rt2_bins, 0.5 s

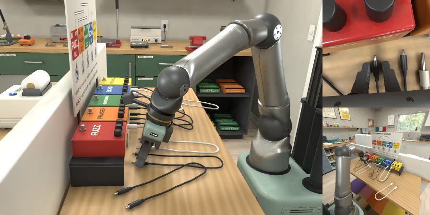R 533 284 17, 34 -4 -94, -11 -99 0, 21. Camera 536 941 409, -7 -93 -35, -100 7 3

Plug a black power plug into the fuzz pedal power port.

0 127 128 132 128 128 128 255
